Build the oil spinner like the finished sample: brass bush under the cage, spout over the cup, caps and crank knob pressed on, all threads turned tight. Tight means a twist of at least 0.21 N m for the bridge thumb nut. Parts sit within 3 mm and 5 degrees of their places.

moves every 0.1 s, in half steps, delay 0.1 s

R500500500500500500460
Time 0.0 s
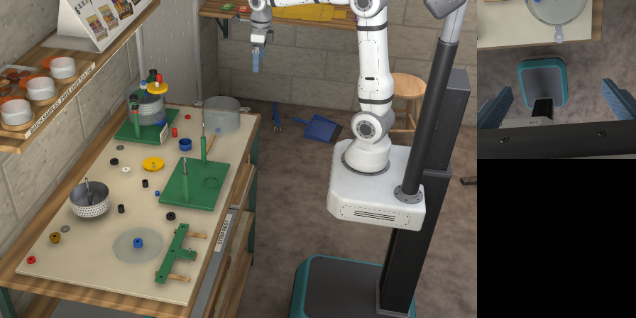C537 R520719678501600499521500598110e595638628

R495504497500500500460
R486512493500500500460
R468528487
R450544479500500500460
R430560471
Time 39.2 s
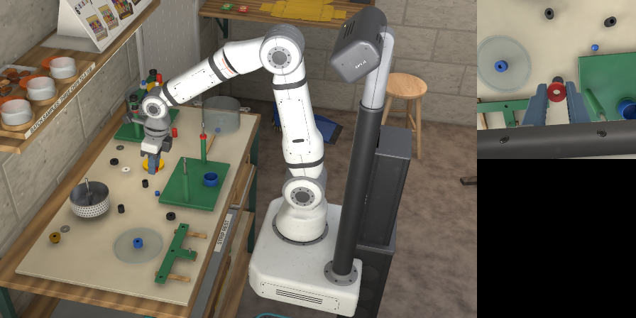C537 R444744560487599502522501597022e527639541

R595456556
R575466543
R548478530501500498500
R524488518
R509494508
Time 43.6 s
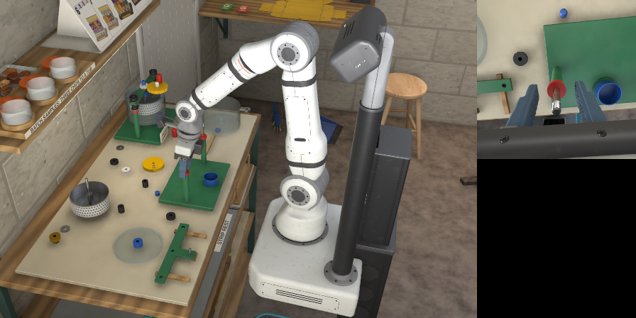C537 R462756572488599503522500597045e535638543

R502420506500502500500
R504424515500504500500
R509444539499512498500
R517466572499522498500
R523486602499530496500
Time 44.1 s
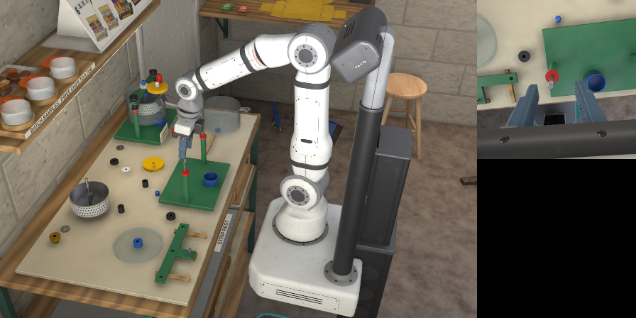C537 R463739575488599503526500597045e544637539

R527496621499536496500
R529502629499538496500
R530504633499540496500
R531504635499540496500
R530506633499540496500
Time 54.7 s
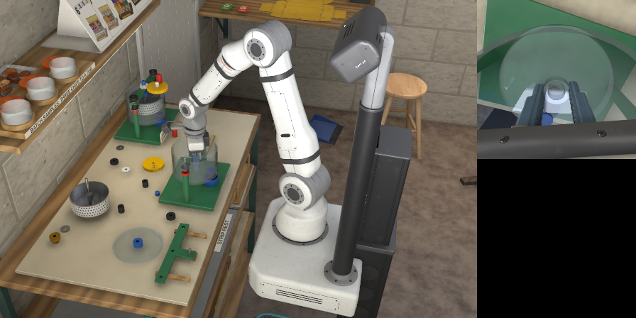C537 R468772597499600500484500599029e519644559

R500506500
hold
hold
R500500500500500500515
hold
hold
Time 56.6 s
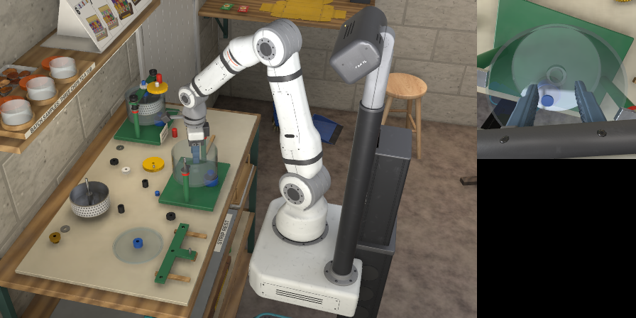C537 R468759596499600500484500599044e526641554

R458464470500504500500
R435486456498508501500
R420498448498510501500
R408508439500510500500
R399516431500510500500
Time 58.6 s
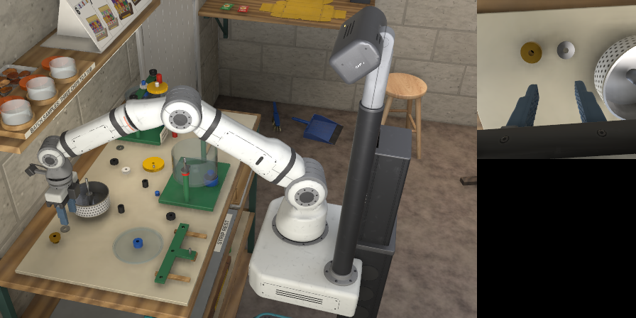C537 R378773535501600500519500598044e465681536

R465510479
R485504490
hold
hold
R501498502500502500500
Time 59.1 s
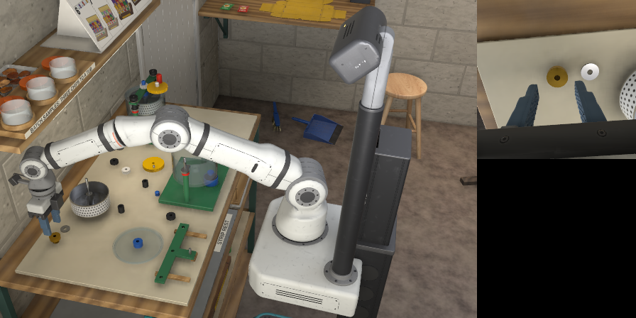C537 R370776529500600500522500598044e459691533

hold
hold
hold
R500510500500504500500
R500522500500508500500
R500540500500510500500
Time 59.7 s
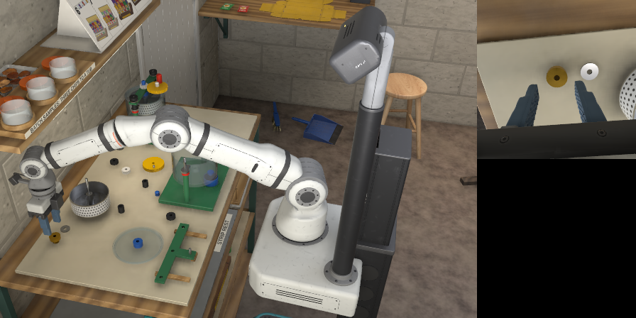C537 R370776530500600500523500597044e459691534

R500548500500510500500
R500544500
R500530500
R500514500
hold
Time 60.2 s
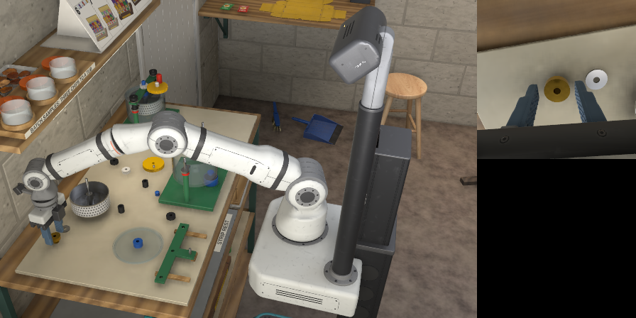C537 R369786530500600500530500596044e457695533

hold
hold
R502498499500502500479
hold
hold
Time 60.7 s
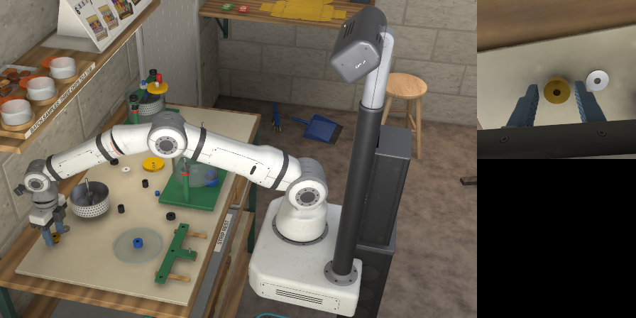C537 R370787530500600500530500595044e457695533

R500500500
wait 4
R500500500500500500490
hold
R500498500
R501486502
R506470505
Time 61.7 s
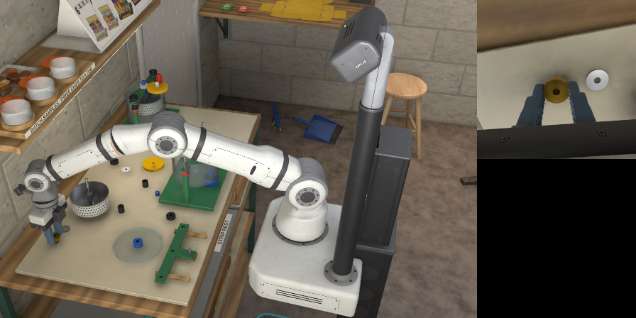C537 R370787530500600500530500595029e457695533

R523450514
R543436527500498500500
R570434547
R591440563502498499500
R603448570502498499500
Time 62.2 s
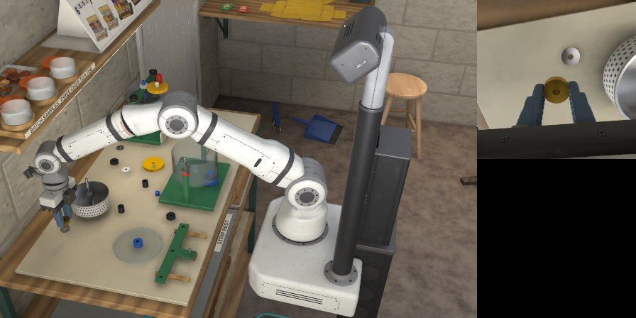C537 R380774536500600500529500596029e464682536

R608450571500496500500
R608454571
R608458573499498498500
R609460575501498498500
R609460575
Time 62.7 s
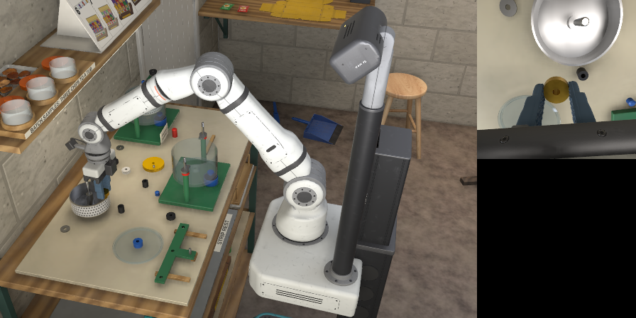C537 R406762555499600500527501596029e485659544

R609460575501496498500
R608460573
R608462573
R609462575500498500500
R609464575
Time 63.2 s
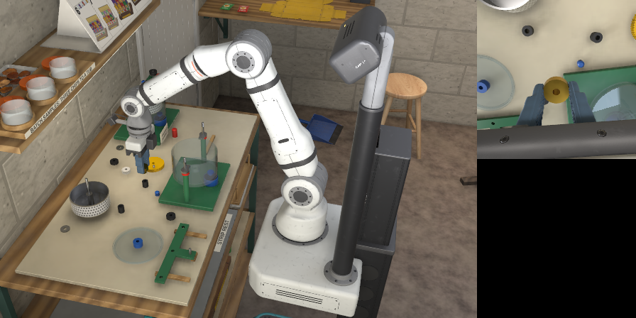C537 R434753573499600500525500597029e508646549

R609466575502498499500
R609474575501498498500
R605482574501496498500
R589500562
R566518548
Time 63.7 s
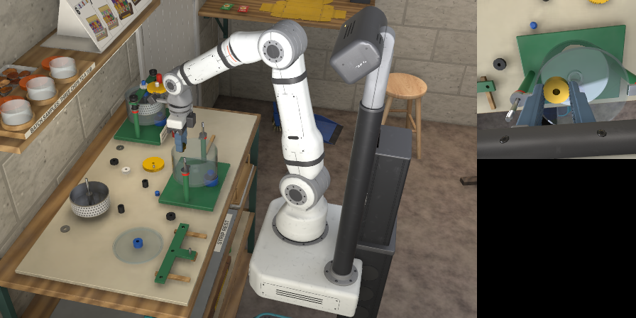C537 R461746591499600500523500597029e527640549

R539546528
R517564516
R504562505
R500542500
R500520500
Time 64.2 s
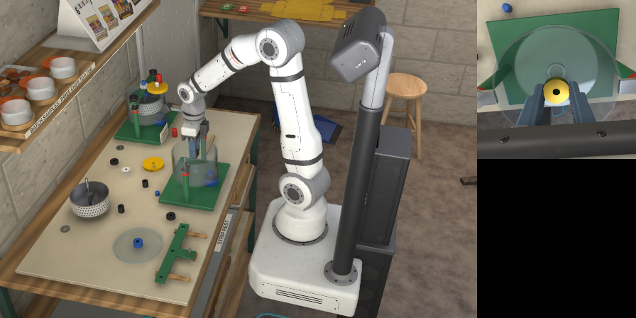C537 R468759596500600500523500597029e526640553

hold
hold
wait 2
R500502500500496500500
R500504500500492500500
R500508500500484500500
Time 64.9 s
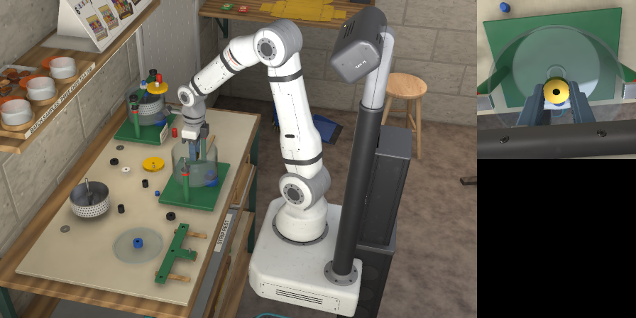C537 R468760596500600500522500598029e525641554

R502512499500478500500
R502516499500470500500
R500518500501466502500
R500516500501468502500
R502514499500472500500
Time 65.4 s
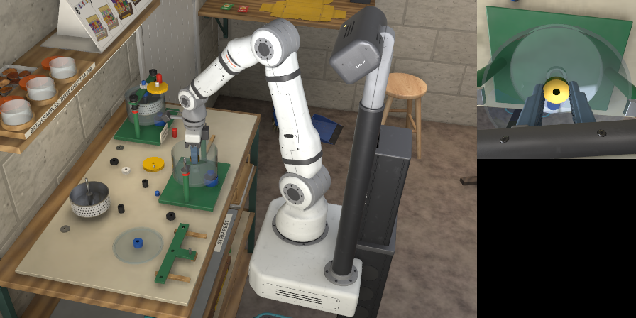C537 R468764596499600500501500600029e523642555

R502512499500480500500
R500512500500488500500
R500514500
R500514500
hold
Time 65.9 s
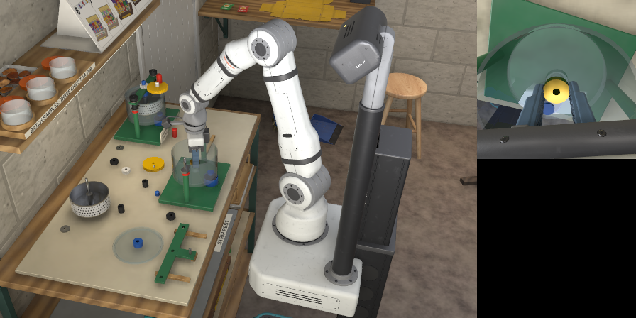C537 R468767596499600500486500599029e521642557

hold
hold
R500506500
R500510500498500501500
R500512500
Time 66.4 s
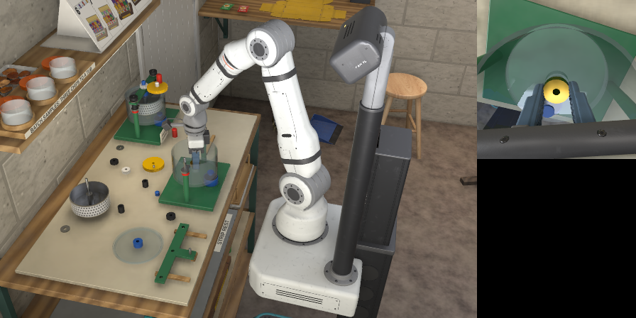C537 R468769596499600500486500599029e521643558

R500506500
hold
hold
R500500500
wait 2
R500500500500500500513
hold
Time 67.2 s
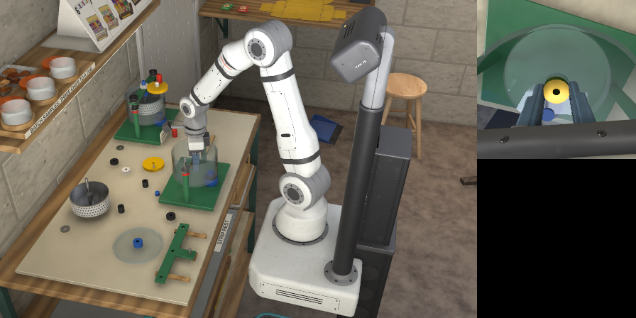C537 R468771596499600499486501599029e519643559

hold
hold
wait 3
R500498500
R500494500
R500486500
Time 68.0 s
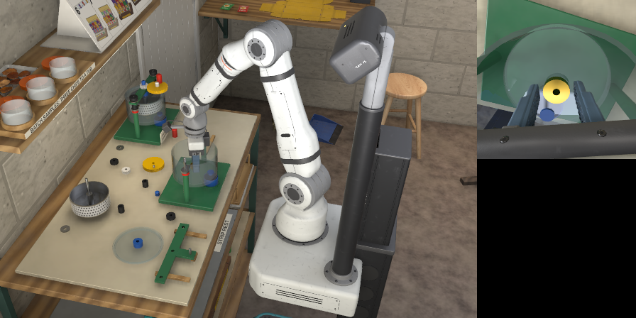C537 R468771596499600499486501599042e519643559

R502472499
R502458499
R502456499
R500466500
R500480500
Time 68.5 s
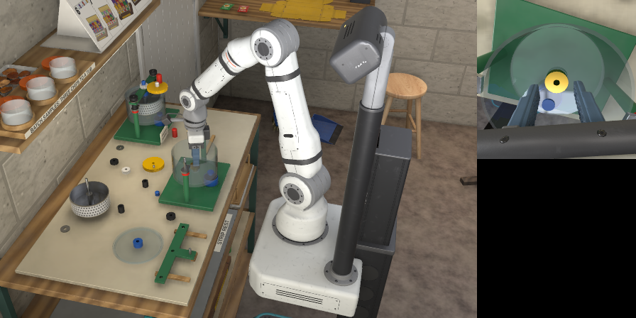C537 R468763596498600499486501599042e524641555

hold
R500498500
hold
hold
R500486500500500500490
R498472499
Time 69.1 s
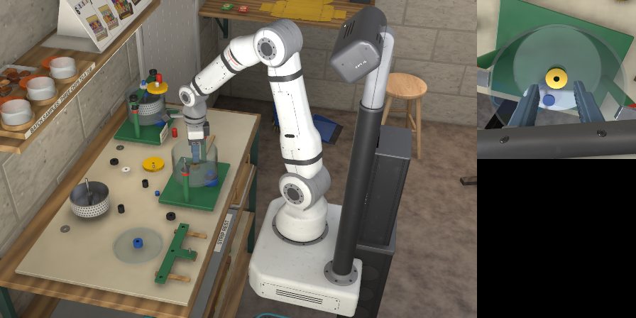C537 R468761596499600499486501599042e525641554

R488454493501500502500
R471448487501500504500
R437460476500502508500
R407480466499502511500
R383498457498502513500
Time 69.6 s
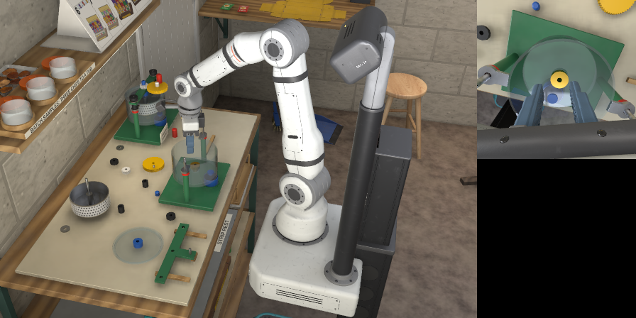C537 R462751594496600500486500599032e528640551

R374502453499502517500
R371506450497504518500
R369506448497504518500
R367510449497502518500
R367508451499502519500
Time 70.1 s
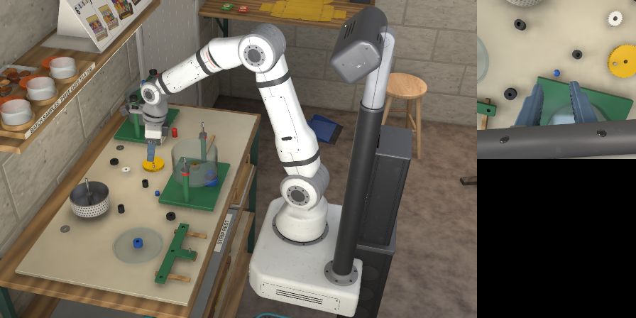C537 R431751582484599498489500599032e514644552

R369508450497504520500
R372508452497504518500
R383508457498502515500
R400506462500502515500
R428502473499502511500
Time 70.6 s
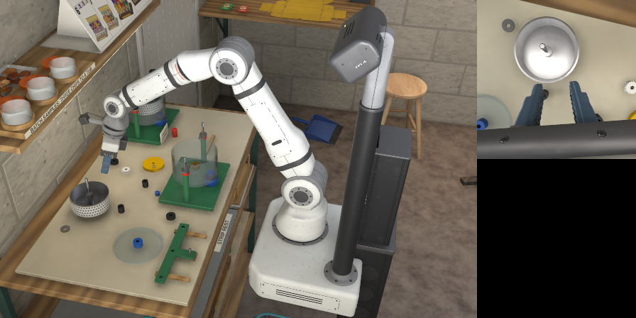C537 R399754570470595497491500600032e496652551

R454502484498500509500
R477502494499500504500
R493500498
hold
hold
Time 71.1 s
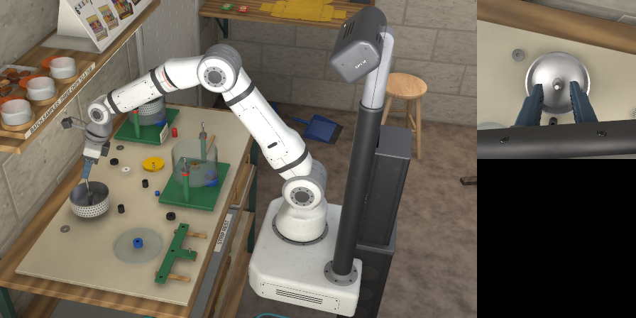C537 R388754566465594497492500600032e490656550

hold
R500500500501500496500
R500502500501500489500
R500506500500500479500
R502510499501500468500
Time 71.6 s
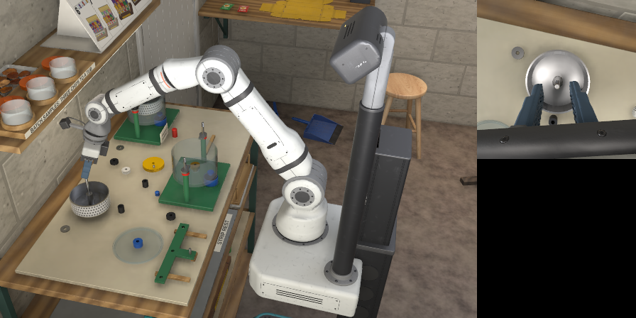C537 R388754566469595498492500600032e489657550

R502510499503500462500
R502512499505500459500
R502524499504500470500
R500540500501500483500
R500556500500500494500
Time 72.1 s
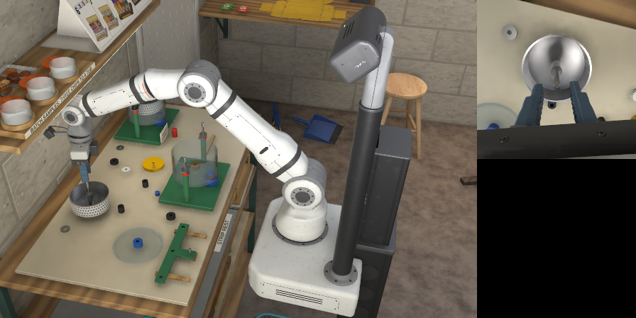C537 R388759566498600500491500600032e477667550

R498566501
R500570500
R500562500500500500500
R500546500
R500532500
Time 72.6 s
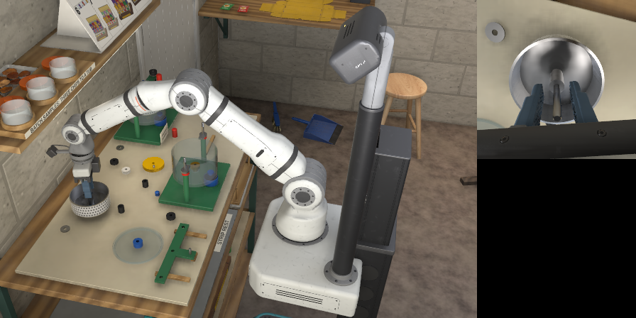C537 R388774566500600500491500600032e471674551

R500516500
hold
R500498500
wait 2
R500500500500500500480
hold
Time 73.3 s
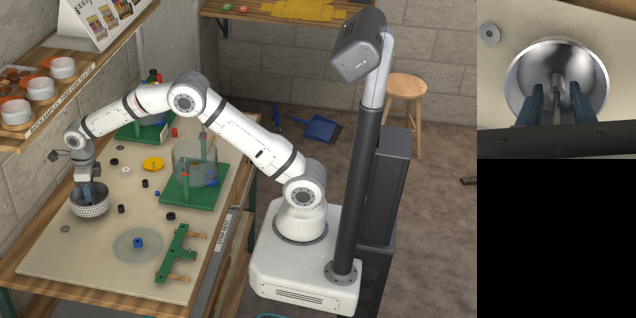C537 R388778566500600500491500600032e470676551

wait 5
R500498500500500500490
hold
hold
R502492499
R502480499
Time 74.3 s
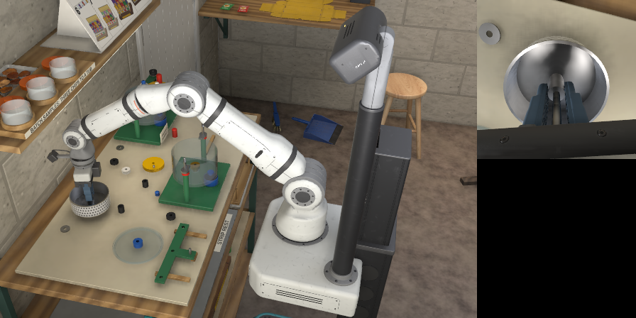C537 R388778566500600500491500600019e470676551

R502456499
R500432500
R502426499
R502438499
R507468502
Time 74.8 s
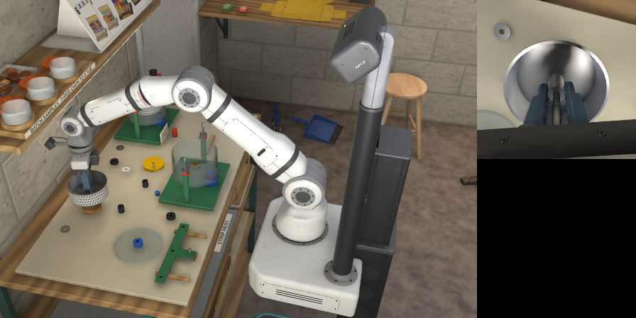C537 R388765565500600500491500600019e473671550

R512500505
R526512511
R544500516
R565474525500498500500
R589454533
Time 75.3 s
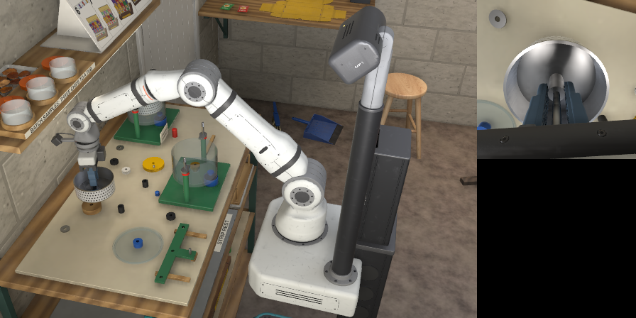C537 R395764568500600500491500600019e477667551

R603446539500498500500
R610442541500498500500
R612442543
R614440542499498498500
R615442544499498498500
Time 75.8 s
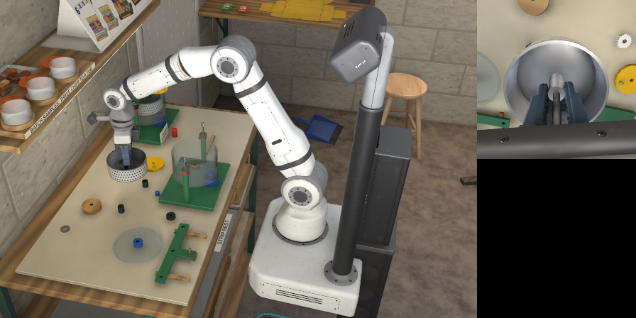C537 R421750578499600500489500599019e498651552

R615446544501496498500
R617452545
R619460545
R617470545500498500500
R612480543
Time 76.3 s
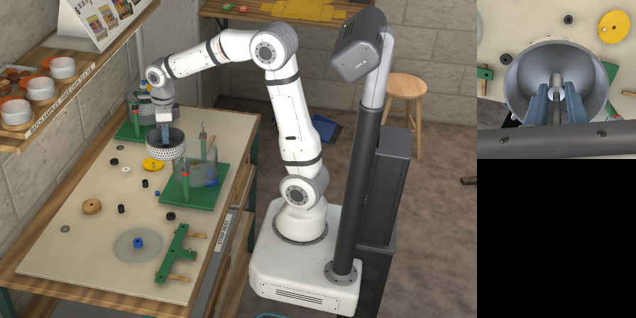C537 R450739589500600500487500599019e523641550

R593498536499498498500
R568522526
R538548516
R515568508
R503566503
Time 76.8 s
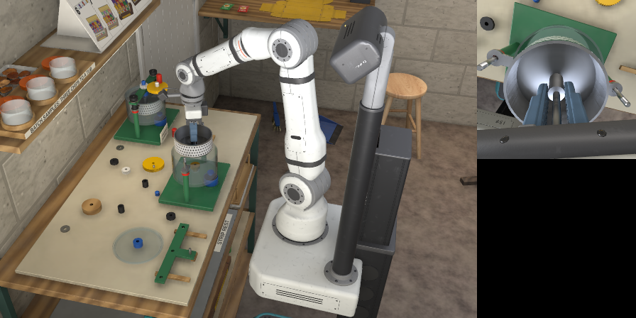C537 R468744596500600500486500599019e533638548

R500550500
R500528500
hold
hold
hold
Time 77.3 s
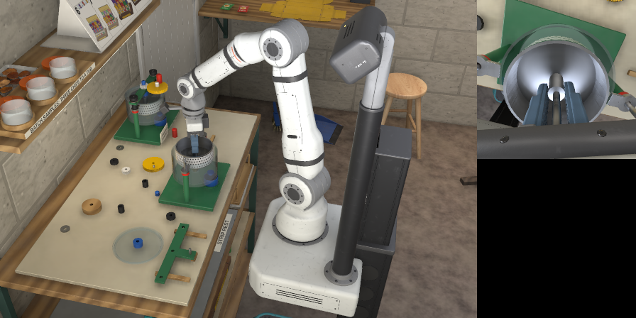C537 R468753596500600500486500599019e528640551

hold
hold
R500504500
R500510500
R500514500
R500514500
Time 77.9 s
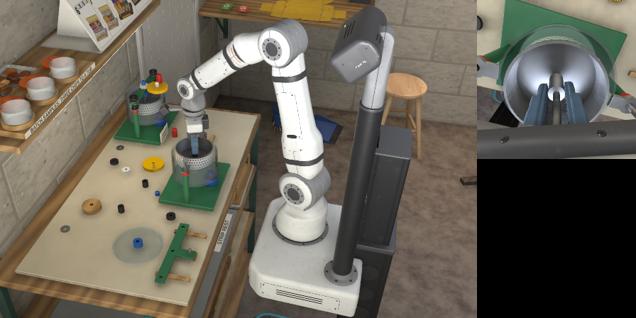C537 R468755596500600500486500599019e528640552

R500512500
R500508500
R500504500
hold
hold
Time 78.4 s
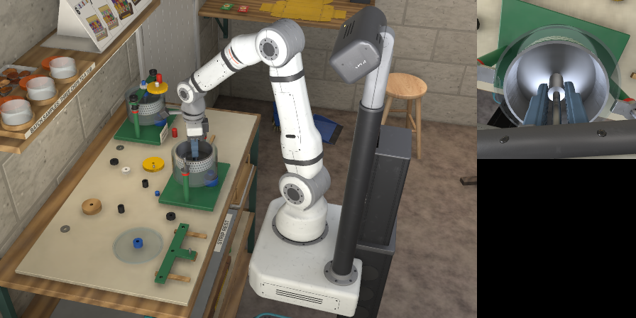C537 R468757596500600500486500599019e526640553

hold
R500502500
R500508500
R500512500
R500510500
R502506499
R502504499
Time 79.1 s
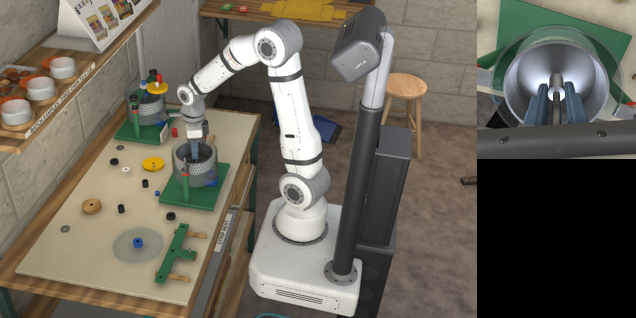C537 R468760596500600500486500599019e525641554

hold
R500500500
hold
hold
R500500500501500502521
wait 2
